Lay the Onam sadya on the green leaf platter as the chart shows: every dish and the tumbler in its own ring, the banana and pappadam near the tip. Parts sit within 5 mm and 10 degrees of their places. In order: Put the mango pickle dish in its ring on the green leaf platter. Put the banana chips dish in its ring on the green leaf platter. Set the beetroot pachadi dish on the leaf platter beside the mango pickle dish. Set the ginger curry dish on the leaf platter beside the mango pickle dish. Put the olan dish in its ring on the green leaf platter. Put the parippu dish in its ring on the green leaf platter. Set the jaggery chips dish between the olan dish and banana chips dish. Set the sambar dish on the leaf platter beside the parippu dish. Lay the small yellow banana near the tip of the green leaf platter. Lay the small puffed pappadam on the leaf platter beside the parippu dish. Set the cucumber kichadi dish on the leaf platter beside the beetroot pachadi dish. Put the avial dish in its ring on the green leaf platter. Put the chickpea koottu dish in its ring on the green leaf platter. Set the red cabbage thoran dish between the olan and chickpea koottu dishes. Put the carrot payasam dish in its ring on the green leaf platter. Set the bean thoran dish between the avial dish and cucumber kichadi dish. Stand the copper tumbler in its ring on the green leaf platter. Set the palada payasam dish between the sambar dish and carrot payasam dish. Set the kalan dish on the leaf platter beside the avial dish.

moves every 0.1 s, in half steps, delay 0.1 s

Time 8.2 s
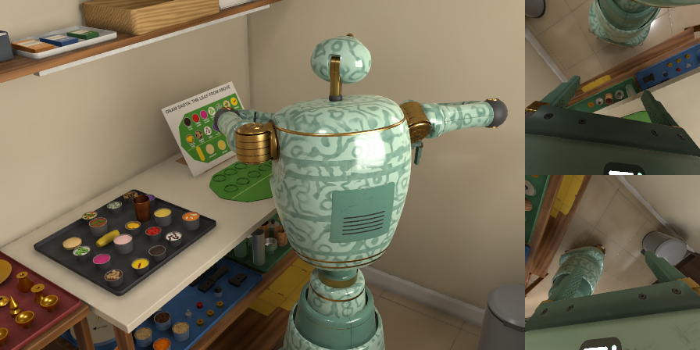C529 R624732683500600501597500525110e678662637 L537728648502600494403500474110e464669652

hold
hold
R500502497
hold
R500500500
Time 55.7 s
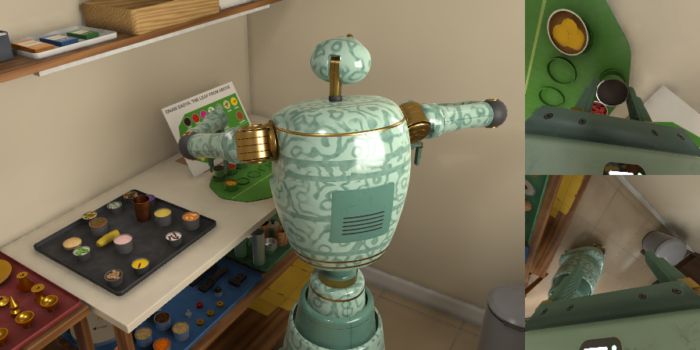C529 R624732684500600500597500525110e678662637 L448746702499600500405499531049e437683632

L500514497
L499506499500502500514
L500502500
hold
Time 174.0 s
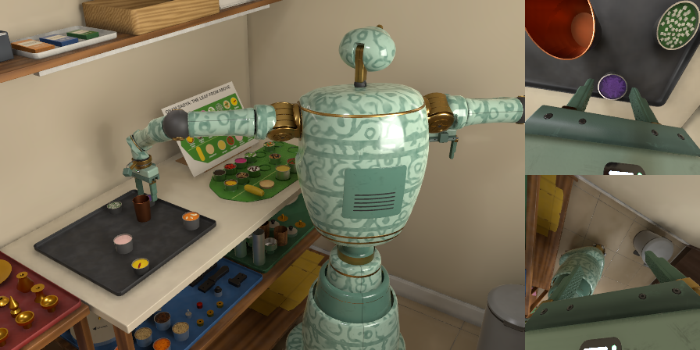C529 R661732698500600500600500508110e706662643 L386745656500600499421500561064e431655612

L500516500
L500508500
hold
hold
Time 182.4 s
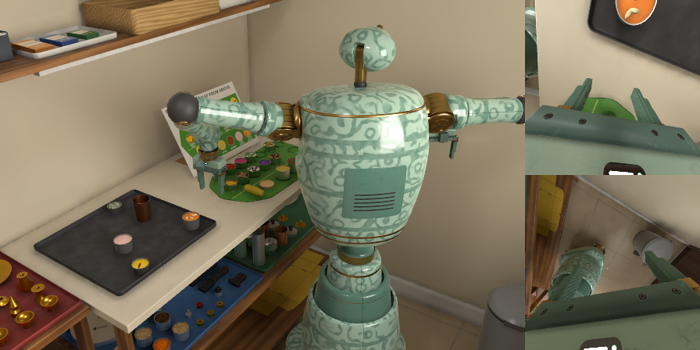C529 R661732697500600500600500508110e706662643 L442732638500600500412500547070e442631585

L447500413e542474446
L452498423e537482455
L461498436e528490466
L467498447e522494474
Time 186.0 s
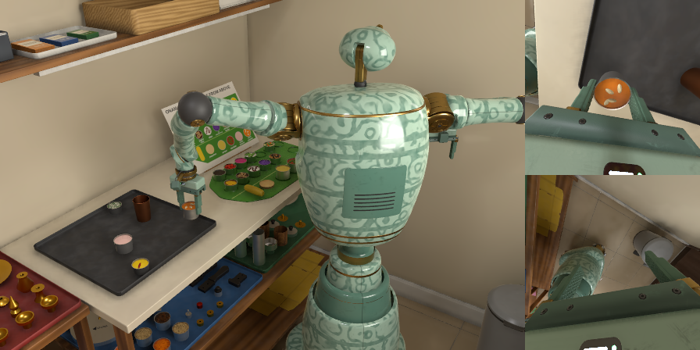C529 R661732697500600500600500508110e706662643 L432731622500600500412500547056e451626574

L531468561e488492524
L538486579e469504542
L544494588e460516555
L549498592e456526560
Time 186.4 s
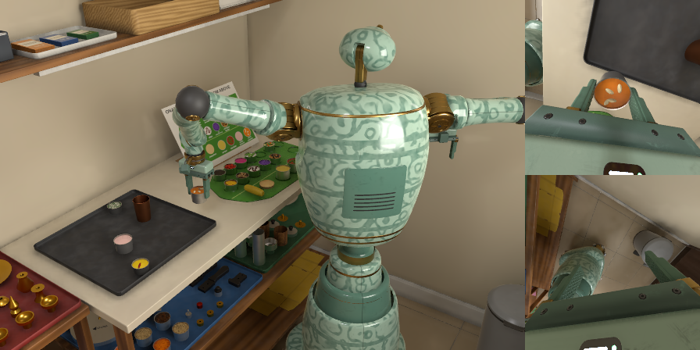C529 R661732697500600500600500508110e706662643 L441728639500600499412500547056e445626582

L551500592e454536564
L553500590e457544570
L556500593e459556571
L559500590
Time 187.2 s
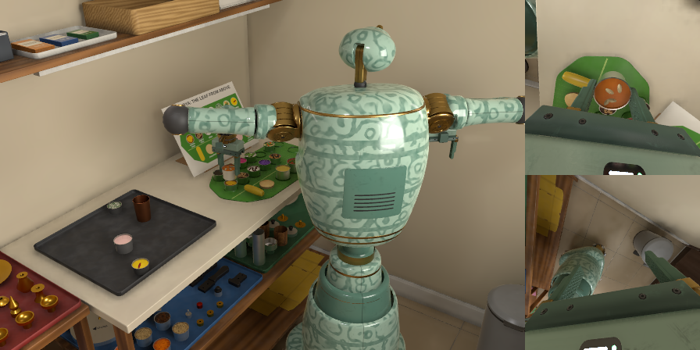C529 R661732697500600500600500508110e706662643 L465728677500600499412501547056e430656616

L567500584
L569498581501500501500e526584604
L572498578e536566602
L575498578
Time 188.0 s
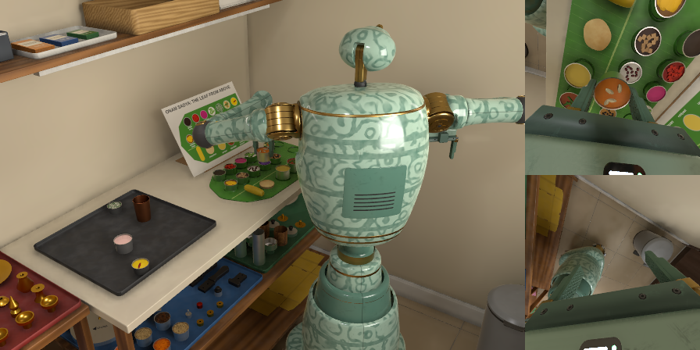C529 R661732698500600500600500508110e706662643 L499728714500600499412501547056e449683660

L582500568503500500500
L583498566
L583498563e582510565
L584500562
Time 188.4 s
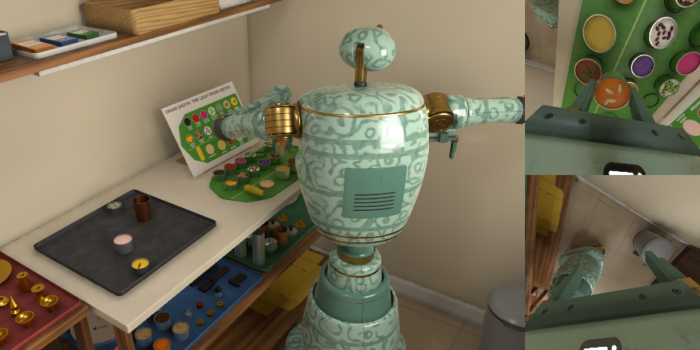C529 R661732698500600500600500508110e706662643 L516728727500600499412500547056e466685677

L587500559
L588500558
L581500554
L574502547
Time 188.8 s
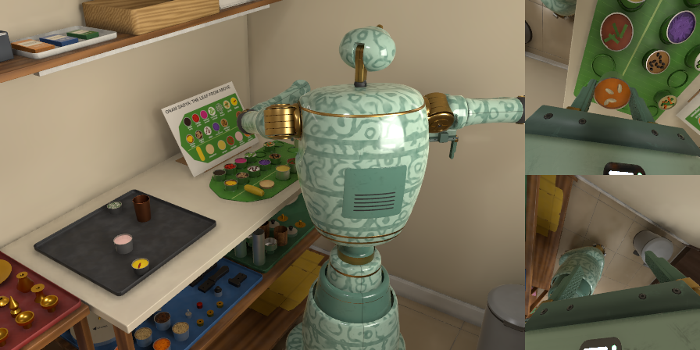C529 R661732698500600500600500508110e706662643 L535728740500600499412500547056e487684688

L561506537
L546512529
L528516517
L512520508
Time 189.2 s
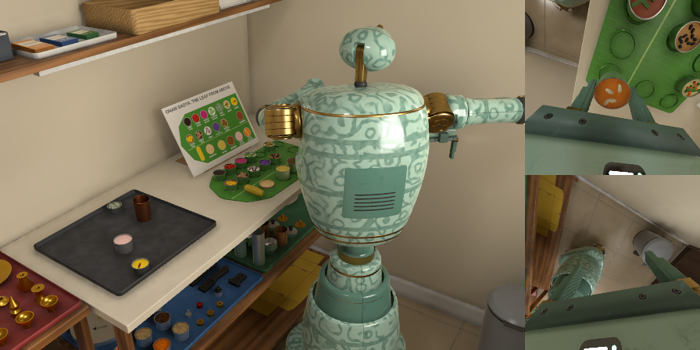C529 R661732698500600500600500508110e706662643 L546730746500600499412500547056e500683691

L502514504
hold
hold
hold
hold
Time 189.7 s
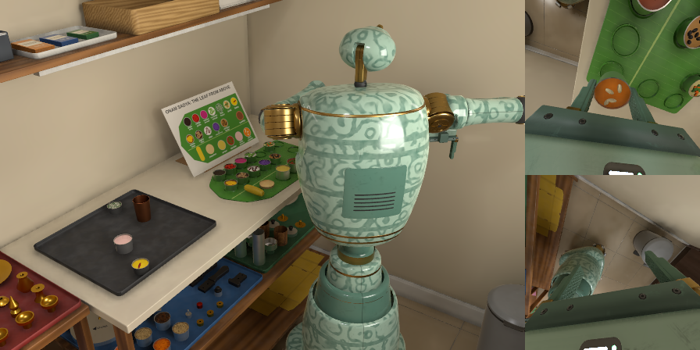C529 R661732698500600500600500508110e706662643 L546732747500600500412500547056e501683691

L500512497
L503528497
L503542497
L503550497
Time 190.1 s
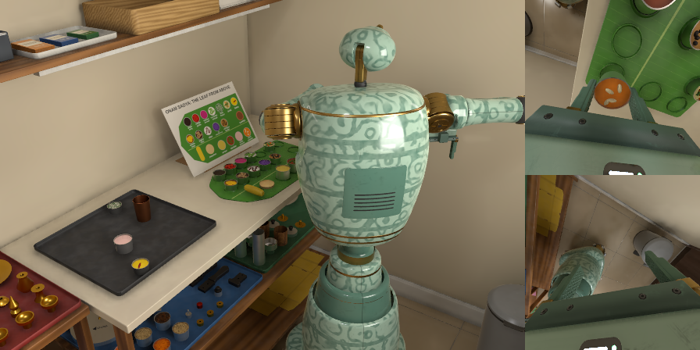C529 R661732698500600500600500508110e706662643 L546738747500600500412500547056e502686690

L501542499
L500528500
L499516499
L500506497500500500514
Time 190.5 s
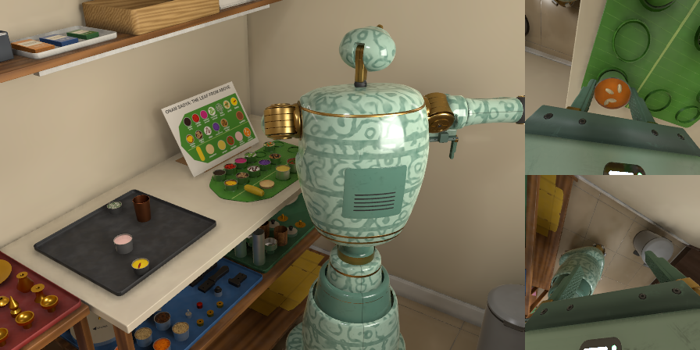C529 R661732698500600500600500508110e706662643 L547745746500600500412500547056e504689688

hold
hold
hold
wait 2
L499486501
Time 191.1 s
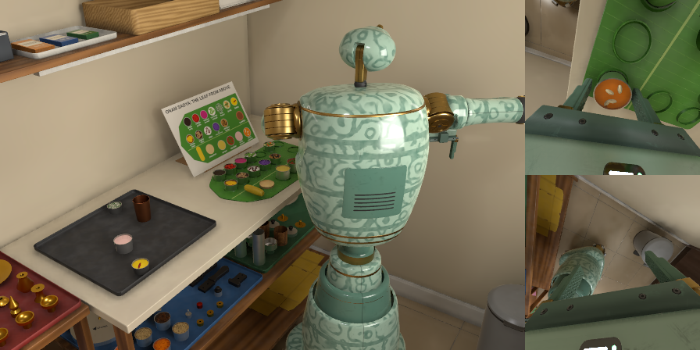C529 R661732698500600500600500508110e706662643 L547745746500600500412500547070e504689688

L496470499
L488454492500504500500
L475446485499506501500
L455454475499508501500
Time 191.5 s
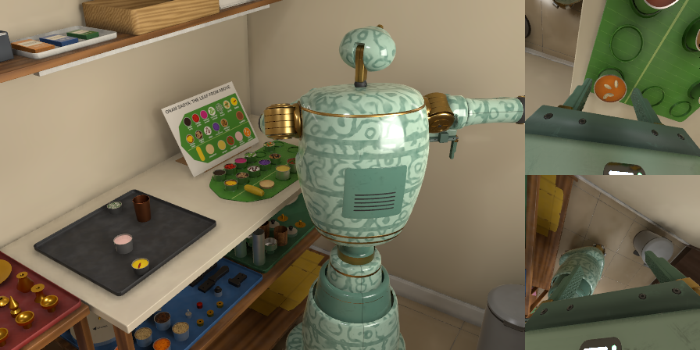C529 R661732698500600500600500508110e706662643 L544737745500600500413500549070e499687689

L435468464496512502493
L416486455494518503500
L405496450494520503500e411510464
L400500446494520503500e412510457
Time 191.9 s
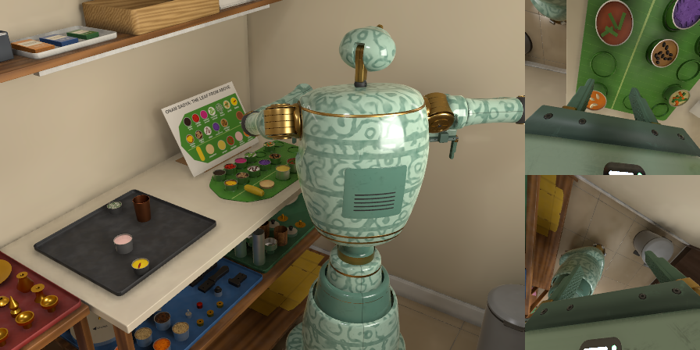C529 R661732698500600500600500508110e706662643 L527732736498600498419499559063e480687684

L402500444493522505500e415504454
L400500446493522505500
L400500446493520505500
L399500444493520505500
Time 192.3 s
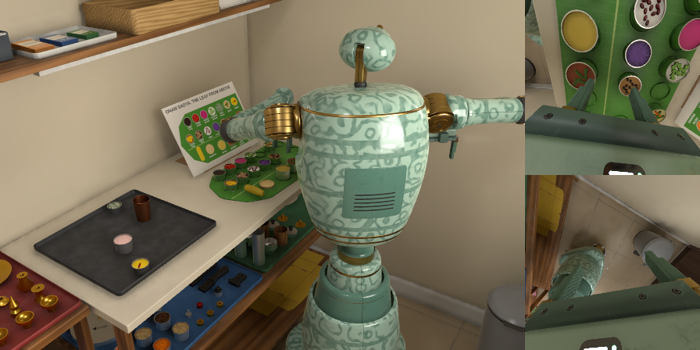C529 R661732698500600500600500508110e706662643 L505732724494600496430499571063e462687672

L399500444493520505500
L400500446496520504500e437494430
L400500446496522504500e443494426
L399500444495522506500
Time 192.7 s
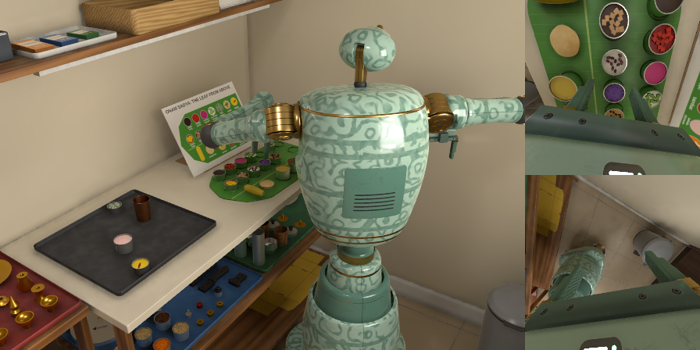C529 R661732698500600500600500508110e706662643 L484732712490599494442499582063e447685657

L399500444495520506500
L402502447496520504500
L400500448496520504500
L402498447496520504500
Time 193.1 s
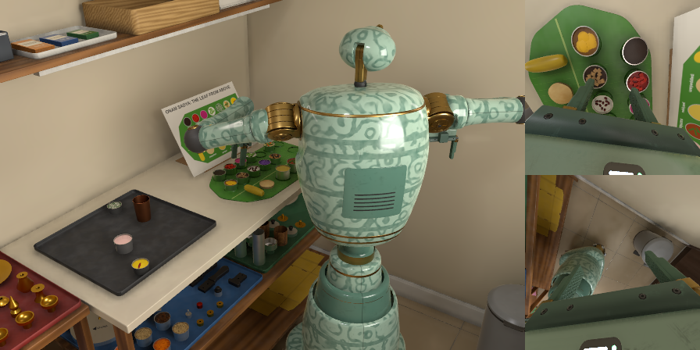C529 R661732698500600500600500508110e706662643 L461732701486599493456500590063e437679640

L402500447497520506500
L400500446497520506500
L400498446497520506500
L400498448497522506500
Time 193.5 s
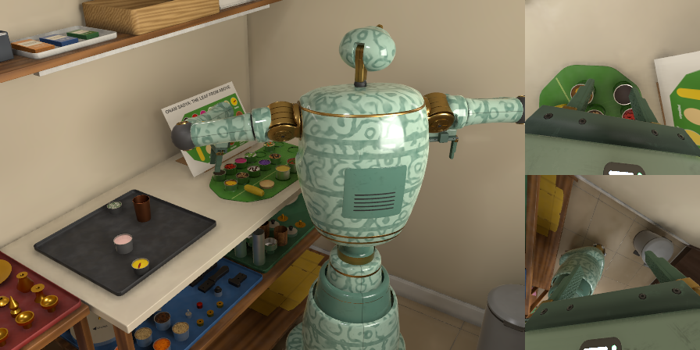C529 R661732698500600500600500508110e706662643 L439732689481598494470500596063e431667623

L403498448499522504500
L402498447499520504500
L402498447500520506500
L403500448500520506500
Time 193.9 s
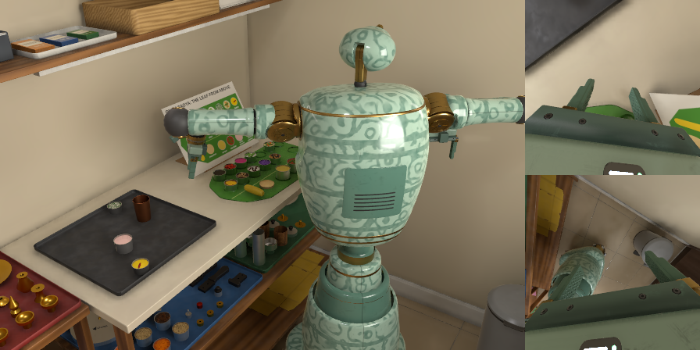C529 R661732697500600500600500508110e706662643 L415732676476597497488500599063e431650613

L402498450500522506500
L403498448500522506500
L403498448500520506500
L403498448500520506500
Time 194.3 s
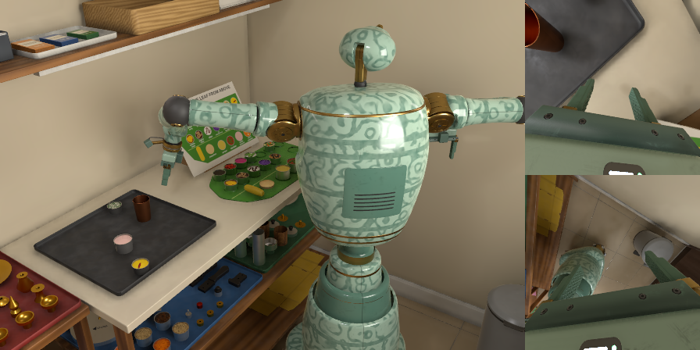C529 R661732697500600500600500508110e706662643 L396732666472596501502500600063e432641608

L400498448500522506500
L403500451500522506500e500510489
L403500451500520506500e498520490
L411500455502520504500
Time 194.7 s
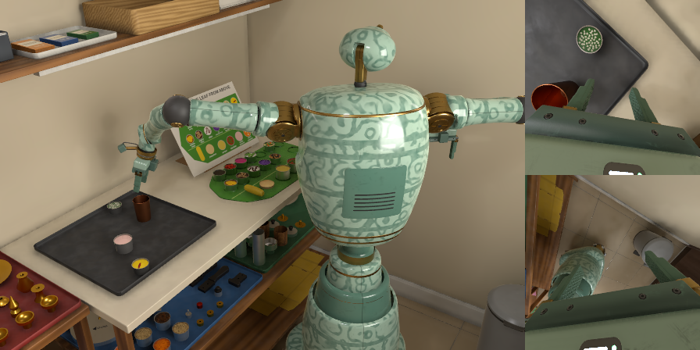C529 R661732697500600500600500508110e706662643 L374732655469595506518500598063e432643606

L419500458502518504500
L431500463500514506500
L447504472502512504500
L464508483500510503500
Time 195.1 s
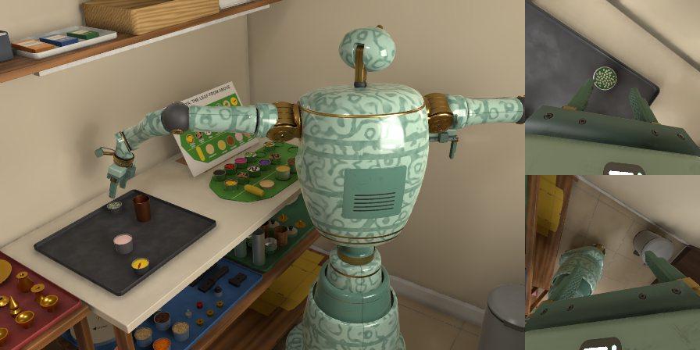C529 R661732697500600500600500508110e706662643 L358732647467594510529500596063e432648607

L478510491
L490508496
L499502499501500501500
hold
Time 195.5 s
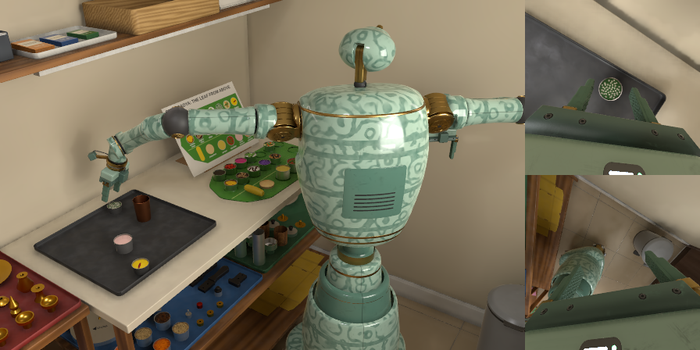C529 R661732698500600500600500508110e706662643 L355734645466593511531500595063e431651608

hold
hold
hold
L503514500
L503528500
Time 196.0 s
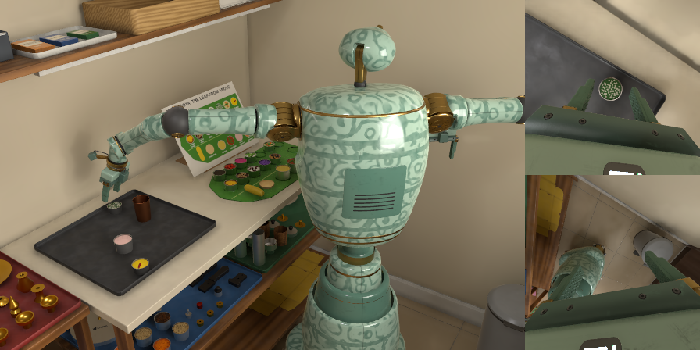C529 R661732697500600500600500508110e706662643 L356735645466593511531500595063e431651608

L503542500
L504550498
L503542497
L501528499
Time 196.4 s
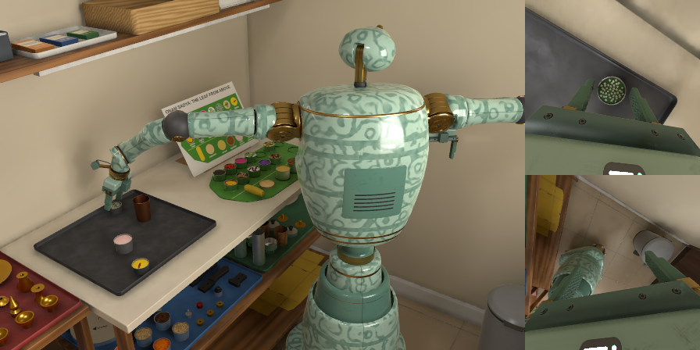C529 R661732698500600500600500508110e706662643 L356744645466593511531500595063e431656611

L500514500
L500508500
hold
hold
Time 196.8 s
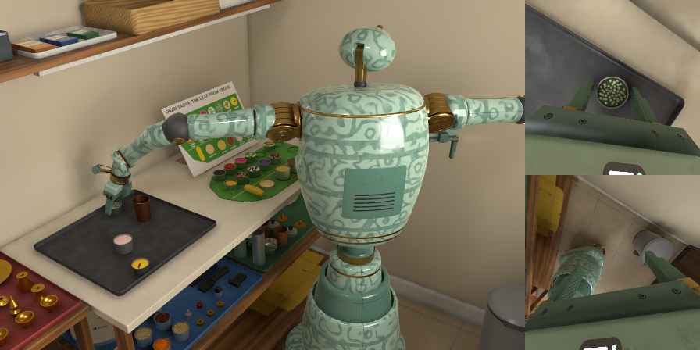C529 R661732697500600500600500508110e706662643 L356747645466593511531500595063e430658612

L500498500500500500481
hold
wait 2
L501498499500500500493
L501498499500500500504
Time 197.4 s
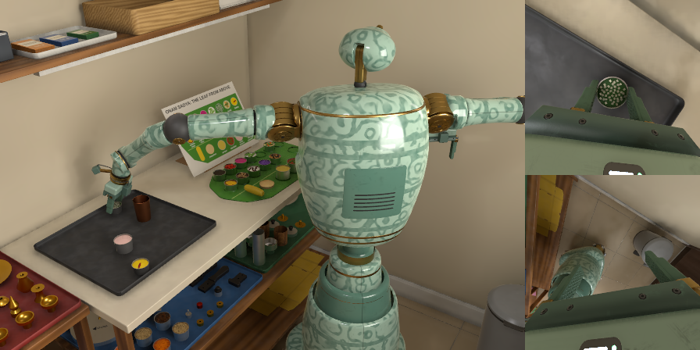C529 R661732697500600500600500508110e706662643 L356747645466593511531500595049e430658612

hold
L500500500
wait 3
L500484500500500500490
L500468500
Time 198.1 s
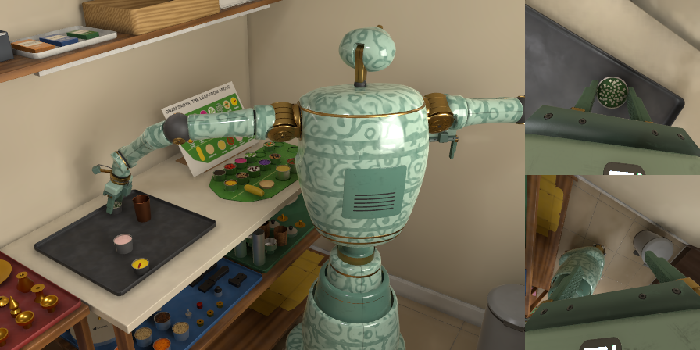C529 R661732698500600500600500508110e706662643 L356746645466593511531500595049e431657612

L501448501
L507434507500502500500
L520434516500508500500
L534444528500512500500
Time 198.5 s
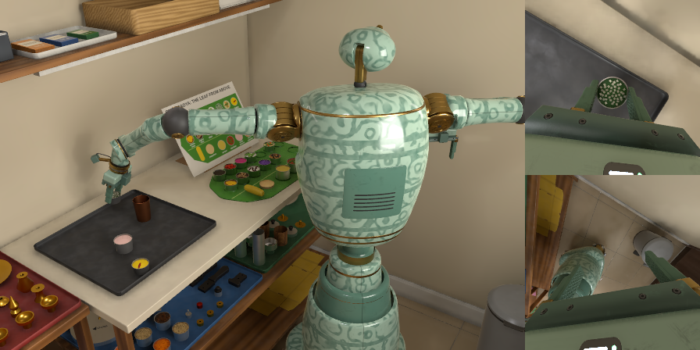C529 R661732697500600500600500508110e706662643 L358733647466593512533500594049e432649607

L553466543500516497500
L569484558500520497500
L579494568501524499500
L585498570501526499500
